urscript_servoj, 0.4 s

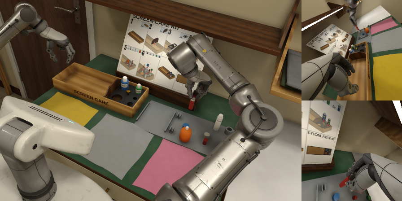R joints 100 53 -72 83 -111 103 -90, 688 -194 179, 0 0 -100, 70 -71 0, 9, tips 16 36 134, 27 62 137, 7 60 135, -12 47 60. L joints 58 76 -21 93 110 -90 -25, 621 411 190, -1 0 -100, -50 86 0, 35, tips 14 -25 134, 25 -76 135, 7 -76 135, -11 -43 71. Torso joints 500. Base. Camera -114 -281 800, 72 24 -65, 39 -92 9
servoj([1.7381, 0.9298, -1.2542, 1.4505, -1.9440, 1.8059, -1.5736]) # right
rq_move(234) # right
set_thumb([0.016, 0.036, 0.134]) # right
set_index([0.027, 0.062, 0.137]) # right
set_middle([0.007, 0.060, 0.135]) # right
set_ring([-0.012, 0.047, 0.060]) # right
servoj([1.0164, 1.3311, -0.3714, 1.6165, 1.9119, -1.5726, -0.4442]) # left
rq_move(169) # left
set_thumb([0.014, -0.025, 0.134]) # left
set_index([0.025, -0.076, 0.135]) # left
set_middle([0.007, -0.076, 0.135]) # left
set_ring([-0.011, -0.043, 0.071]) # left
set_torso([0.500])
set_base([0.000, 0.000, 0.0000])

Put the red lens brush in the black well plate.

servoj([1.8236, 0.7964, -1.3459, 1.3760, -1.8833, 1.7910, -1.4889]) # right
rq_move(255) # right
set_thumb([0.017, 0.050, 0.130]) # right
set_index([0.024, 0.051, 0.133]) # right
set_middle([0.007, 0.056, 0.133]) # right
servoj([1.0183, 1.3312, -0.3710, 1.6156, 1.9129, -1.5740, -0.4434]) # left
set_index([0.026, -0.076, 0.136]) # left
set_torso([0.499])
